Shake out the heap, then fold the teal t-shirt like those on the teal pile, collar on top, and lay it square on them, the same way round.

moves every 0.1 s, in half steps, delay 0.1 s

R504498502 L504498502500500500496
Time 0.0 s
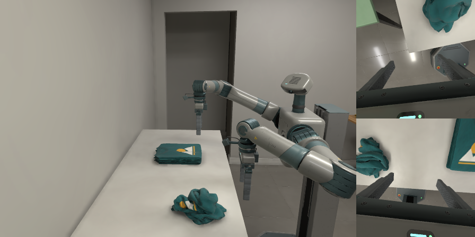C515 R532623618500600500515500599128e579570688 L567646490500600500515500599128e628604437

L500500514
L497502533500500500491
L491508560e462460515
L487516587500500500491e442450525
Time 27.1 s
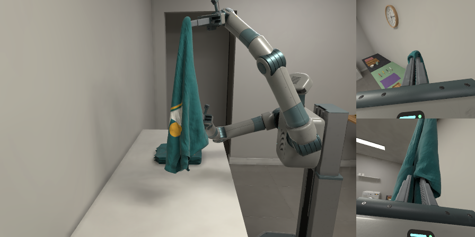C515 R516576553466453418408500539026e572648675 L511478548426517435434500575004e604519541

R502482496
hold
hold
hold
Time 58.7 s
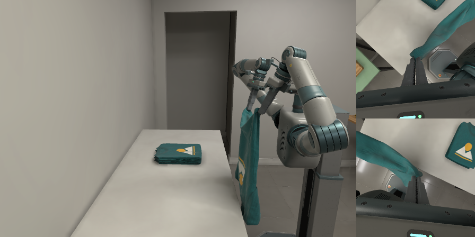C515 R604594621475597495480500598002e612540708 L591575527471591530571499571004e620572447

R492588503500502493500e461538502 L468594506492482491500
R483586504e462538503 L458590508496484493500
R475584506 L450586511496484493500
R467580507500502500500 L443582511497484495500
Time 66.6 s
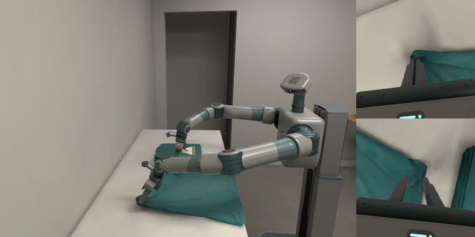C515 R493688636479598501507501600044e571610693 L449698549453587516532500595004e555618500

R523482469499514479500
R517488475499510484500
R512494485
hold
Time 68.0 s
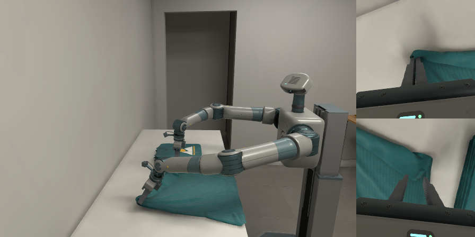C515 R497685630491600501515500599044e568609684 L449698549453587516532500595004e555618500

R516522506498518494500
R519530507497522492497
R519536507497526492500
R519540507497528492500
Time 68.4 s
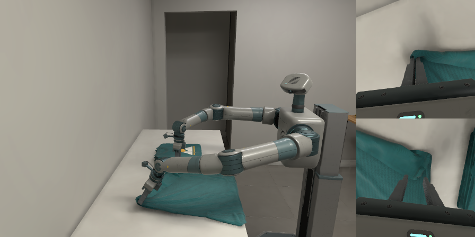C515 R498688631494600501523500597042e568611684 L449698549453587516532500595004e555618500

R517544504497526492500
R513546501497522492500
R508550502498516494500
R506552501
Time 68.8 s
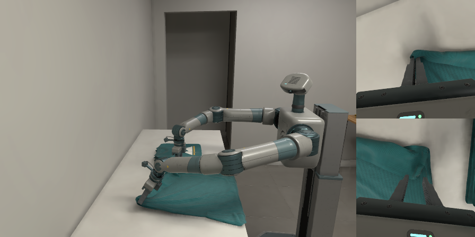C515 R500695632499600500537500593041e568615684 L449698549453587516532500595004e555618500

R504546502
R504534502
R503520501
R503508501
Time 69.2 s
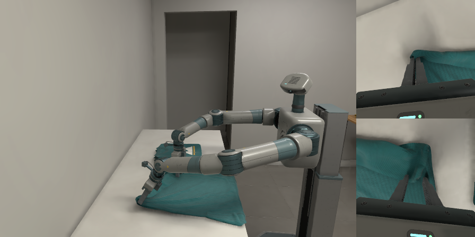C515 R501703632501600500541499591041e568620682 L449698549453587516532500595004e555618500

hold
hold
hold
R504498502498500501492
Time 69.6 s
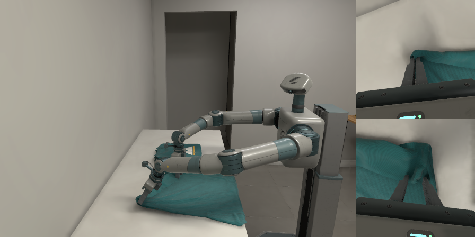C515 R501705632501600500541500591041e568621682 L449698549453587516532500595004e555618500

hold
hold
hold
hold
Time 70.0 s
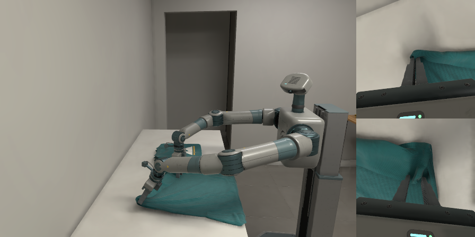C515 R501705632500600500541500591033e568621683 L449698549453587516532500595004e555618500

R501498502500500500492
hold
hold
hold
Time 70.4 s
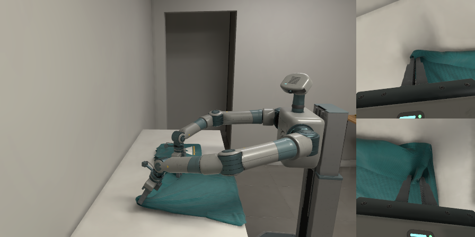C515 R501705632500600500541500591025e568621683 L449698549453587516532500595004e555618500

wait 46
R503498501501500502490
hold
hold
R504498502500500500500
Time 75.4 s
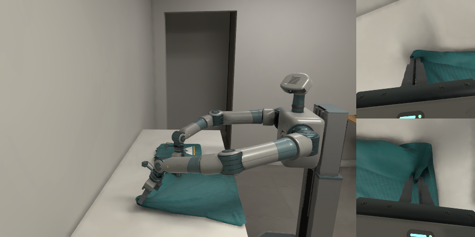C515 R501705632500600500541500591016e568621683 L449698549453587516532500595004e555618500

hold
R504498502500500500492
R503498501500500500492
R503498501500500500504
hold
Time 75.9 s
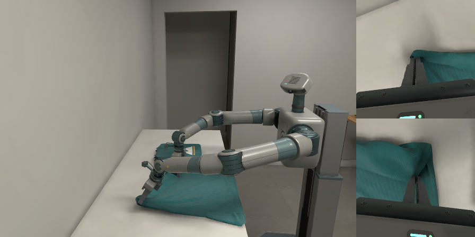C515 R501705632500600500541500591009e568621683 L449698549453587516532500595004e555618500

R501498502500500500495
hold
hold
hold
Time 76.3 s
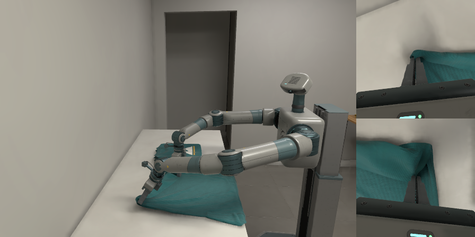C515 R501705632500600500541500591003e568621682 L449698549453587516532500595004e555618500

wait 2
R504498502500500500490
hold
R502490503501498502500 L503496501500498500500
R499476503500496504500 L503492501
R494458506502494506500 L504486500
R488440508503492508500 L504482500499498503500
R482430512504488509500 L504478500
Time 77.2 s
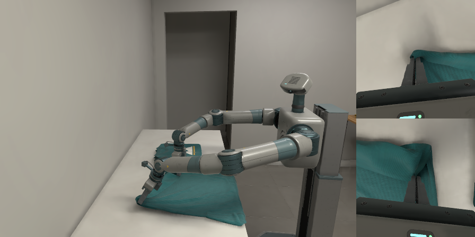C515 R500701632498600501539500592003e568617684 L449697549453587516532500595004e555618500

R473428517504486514500 L505478497
R464432521505484518500 L503478498501498502500
R456442528507482522500 L503478498
R448450534506480525500 L504478500501498502500
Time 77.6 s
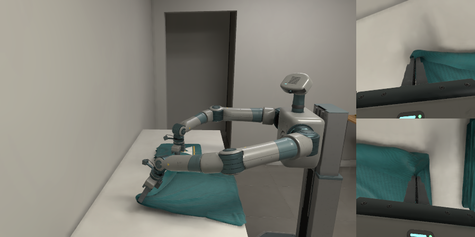C515 R495690635490599503531500595003e569611686 L449694548452586516531500595004e556616498

R443460537506480525500 L503476498
R437468538506480527500 L503478498501498502500
R435478540506480527500 L503478498
R432486542505482530500 L505478497499498503500e498488501
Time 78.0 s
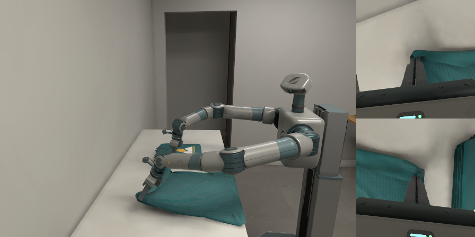C515 R487684639478597505522500598003e569608688 L449691548451586516530500595004e556615497

R431494540505484533500 L505476497499498503500
R430500538505486533500 L505476497
R430508538505488533500 L503478498501498502500
R436510534502490529500 L504480500501498502500
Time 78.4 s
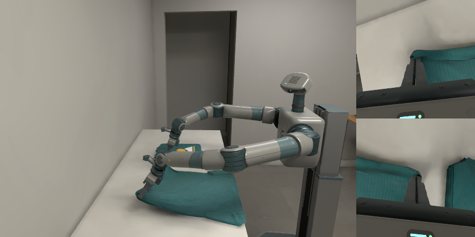C515 R475683646462592505512500599003e571609692 L449688547450585516530500596004e557612496

R449510528502492525500 L503484501
R467506519502494518500 L503486501
hold
R494500506
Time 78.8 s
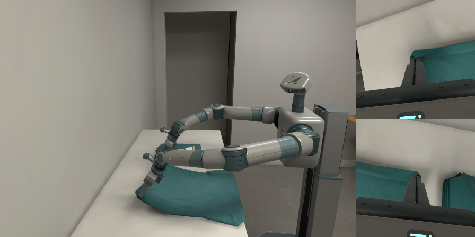C515 R466685650449586504507500600003e571612694 L449686547449585516529500596004e557611495

hold
hold
hold
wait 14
B502500500
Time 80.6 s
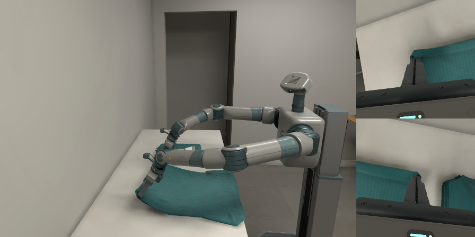C515 R465685651447585504507500600003e571612694 L449685546449585516529500596004e557611495

B510500500
B522500500
L499502503 B533500500
B540500500
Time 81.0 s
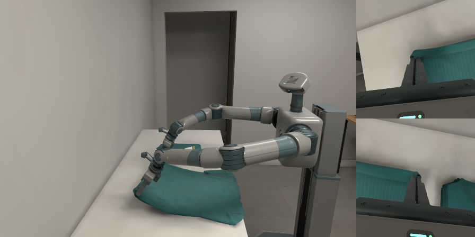C515 R460684652447585504507500600003e567613695 L445684547449585516529500596004e553611495

B542500500
B539500500
B530500500
B519500500
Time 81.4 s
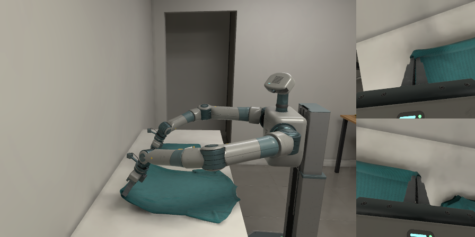C515 R442686654448585504507500600003e551613697 L427686550450585516529500596004e537611498

hold
hold
hold
hold
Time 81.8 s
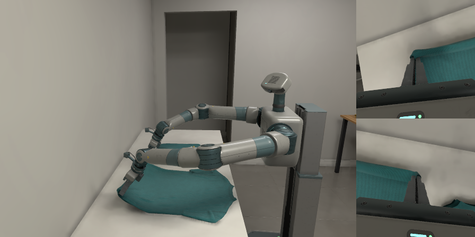C515 R440685655447585504507500600003e547612699 L425685550449585516529500596004e532611498

hold
hold
hold
hold
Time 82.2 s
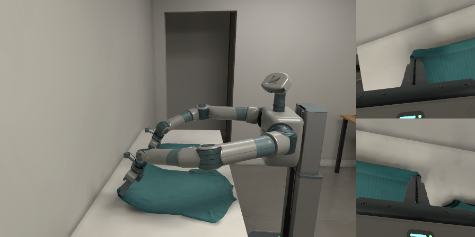C515 R440686655447585504507500600003e547613698 L425686550450585516529500596004e532611499

hold
L503496501
hold
hold
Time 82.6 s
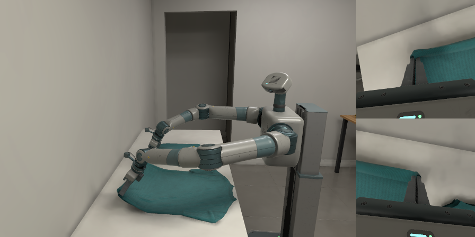C515 R440685655447585504507500600003e546612698 L425685550449585516529500596004e532611498

hold
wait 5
R504498502496506500500 L503496501504492500500
R504498502491512501500 L503496501509486499500
R502498503485520503500 L501498502513476499500
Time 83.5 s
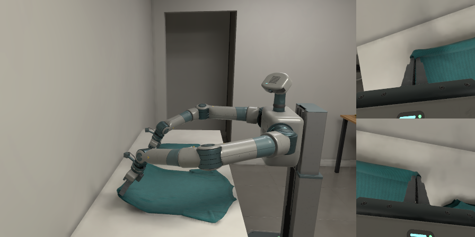C515 R440685655447585504507500600003e546613698 L425685550449585516528499596004e532611498

R502498503482526502500 L501500502518468498500
R500500504478530502500 L498500501522464498500
R499500503478532502500 L498500501522462498500
R498502504476532504500 L497502499524462496500
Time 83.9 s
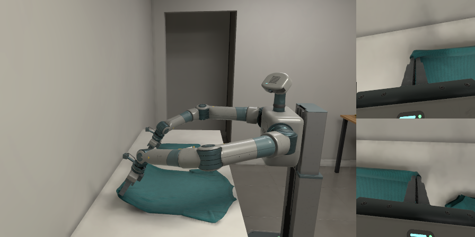C515 R440685655447585503520509598003e547613699 L424685550448584515513490599004e532612498

R498504504476532504500 L497502499522462498500
R498506504476532504500 L496504500522462498500
R496504505478534502500 L494502502522462498500e494506513
R495504503478534502500 L494504502524462496500
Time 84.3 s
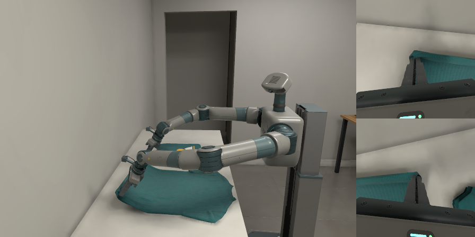C515 R439686656446584501537522590003e547616700 L423686550446583515492477597004e533613498

R495504503478534502500 L494504502524460496500
R495508503478532502500 L493506500524460496500
R495508503476532504500 L494508502522460498500
R494510506476532504500 L493508500522462498500
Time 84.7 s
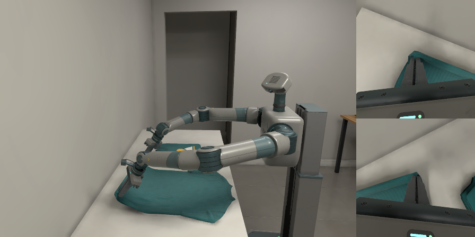C515 R438688656445584501553534578003e547618700 L422688550445582515471465589004e532614499

R494508506479534504500 L492508503522462498500
R494510506479534504500 L491508501522462498500
R493510504478534502500 L491510501522460498500e491514523
R492516505478534502500 L490514499522460498500e489512526
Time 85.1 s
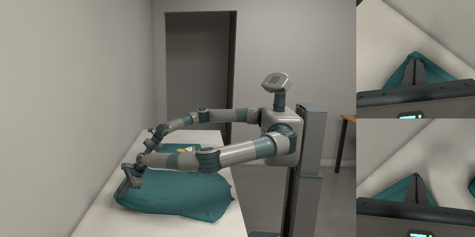C515 R436689656444583500565544563003e547620700 L420689551444582513453455576004e531616500

R490518507478532502500 L490518499522460498500
R488526508478532502500 L488526500522462498500
R487532506478534502500 L487532501522462498500
R485538507478534502500 L484536501522460498500
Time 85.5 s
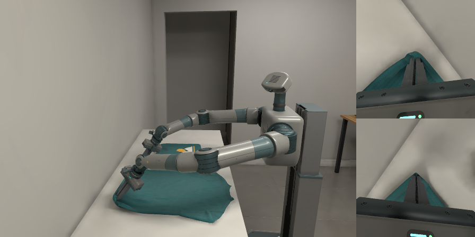C515 R434692656443582500574551544003e547623698 L418693551443581511437448558004e530618503

R485538507479534504500 L484538501522462498500
R488536508483528504500 L487534499519466497500
R491526508486522504500 L492526498513474499500
R497514507 L496514498509484499500
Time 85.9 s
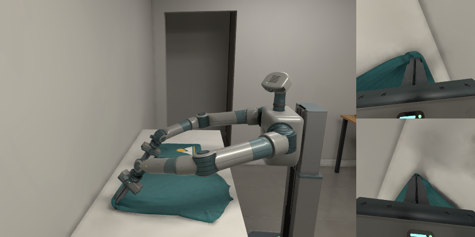C515 R432699656442581500579557523003e547629695 L415699552442581510427443537004e529623508

R500506507 L499504498
R502500506500504500500
hold
L502498496498498501500
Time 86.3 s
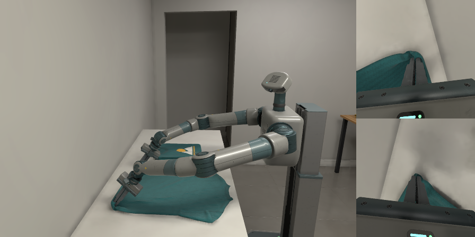C515 R431701657441581500579558517003e547631694 L415701552442581510424442529004e529625509

hold
hold
hold
L502496496498500501514
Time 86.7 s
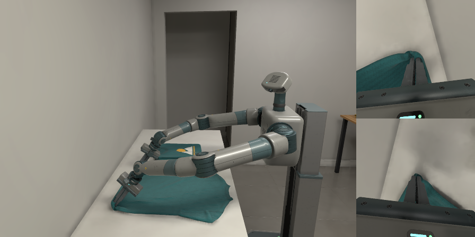C515 R431701657441581500580558516003e546631693 L415701552442581509424442529004e529625509

hold
R504496502
L504496502500500500500
L504496502500500500512
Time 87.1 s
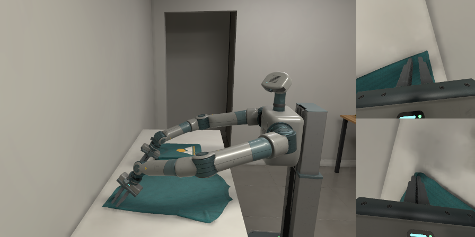C515 R431701658441581501580558516003e546631693 L415701551442581509424442529018e529625509

hold
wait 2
L501486502
L497466499
L496442500496502498500
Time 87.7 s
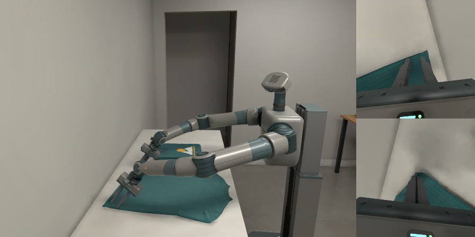C515 R431701657441581501580558516003e546631693 L415701551442581509424442529030e529625509

L499420498490508495500e489456519
L506410501482514490500
L516410499472518487500
L526416500469522485500
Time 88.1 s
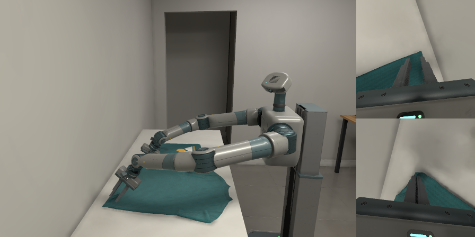C515 R431701657441581501580558517003e546631694 L414691551444582507424445534030e528619510

L536422501468524483500
L543428501468524483500
L549430499468524483500
L554432499466524484500
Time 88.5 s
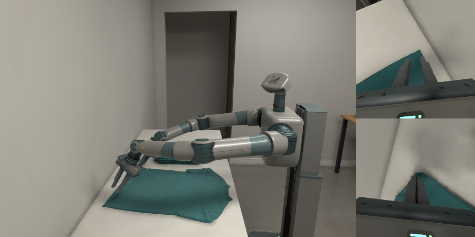C515 R431701657441581501580558517003e546631694 L418678551452588499425459552030e527609513

L558434498466524484500e499446517
L564436499466524484500e501444516
L567438500468524483500
L568438499468524483500
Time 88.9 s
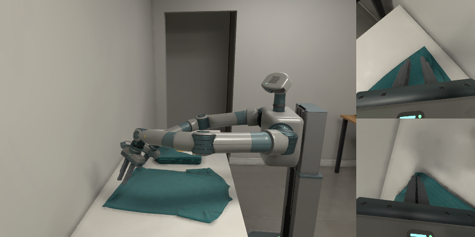C515 R431701657441581501580558516003e546631694 L427668551459590489431477568030e528600513

L567436500468524483500
L571432499474526481505
L579428504485530484500
L584424505496532483503e524452460
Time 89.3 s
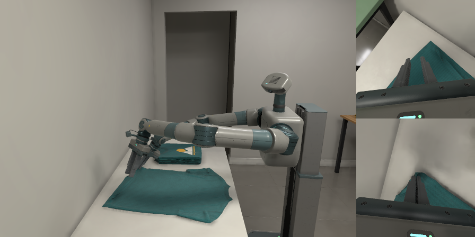C515 R431701657441581501580558517003e546631694 L437658550464591478440496580035e529591513

L591424508501534483500
L593426511504532483504
L596430516504532483500
L597432518505532485503
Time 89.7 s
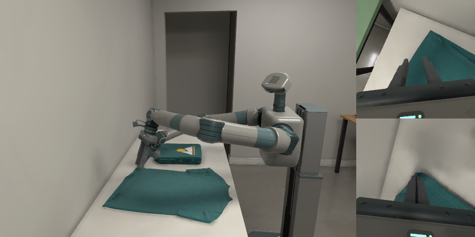C515 R431701657441581501580558517003e546631694 L451646551469593482456503590042e534583505

L600434521505530485500
L601436523505530485503e527470468
L602438525503528486500e525468477
L603442526503528486503e525470479
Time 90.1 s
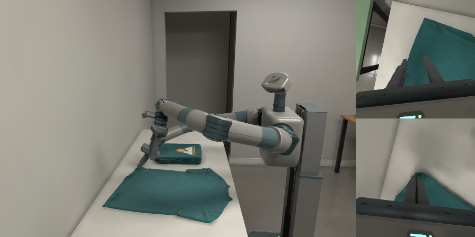C515 R431701657441581501580558516003e546631694 L466635554474596489473503596048e540578497

L603444526503528486500e521474481
L604444528505526485503
L604446528503526486500
L607448529503526486503
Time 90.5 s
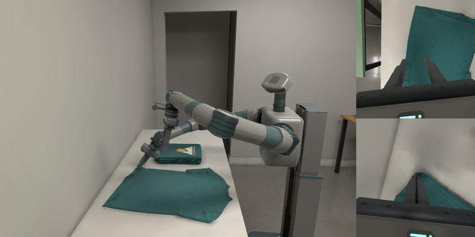C515 R431701657441581501580558516003e546631693 L483626558479598494488504599054e544573493

L607450529503526486500
L608450530503524486500
L606450532504524488500e517474496
L598456530504522488503
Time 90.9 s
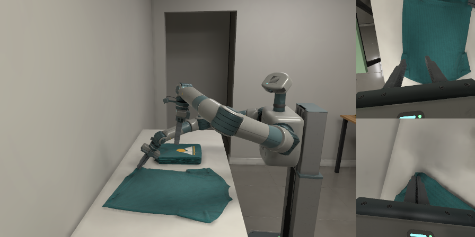C515 R431701657441581501580558517003e546631693 L499618562485599498503502600057e548570490

L580464524503518491500
L556476516502512492500
L532486508
L515494505
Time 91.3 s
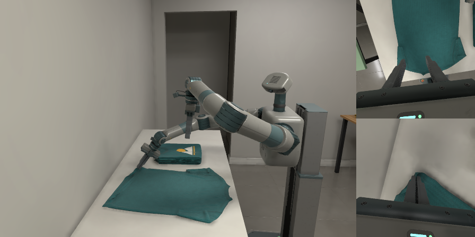C515 R431701657441581501580558517003e546631693 L513612566490600501514500599060e550566489

hold
hold
hold
R503496501500500500515
hold
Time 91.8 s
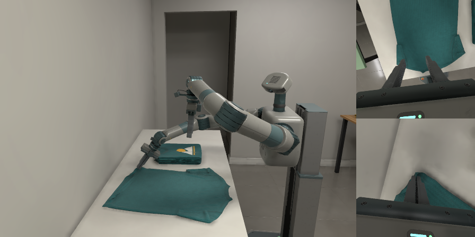C515 R431701657441581501580558517003e546631693 L514612566492600501515500599060e550566489

hold
hold
R504498502498500501512
hold
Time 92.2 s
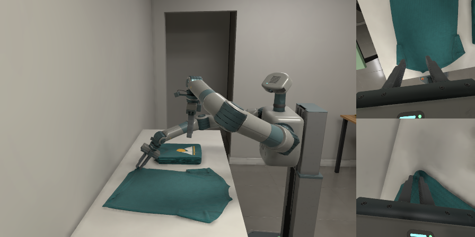C515 R431701657441581501580558517018e546631693 L514612566492600501515500599060e550566489

hold
R503498501500500500500
R501488502
R498474501
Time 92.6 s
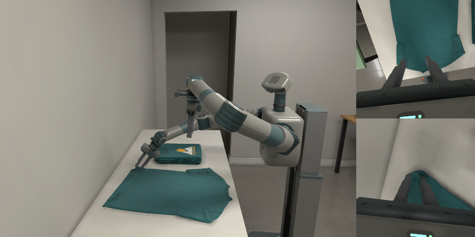C515 R431701657441581501580558516030e547631694 L514612567492600501515500599060e550566489

R496456505503496501503
R496442505507490500503
R499438506513480499500
R501440502521472499500
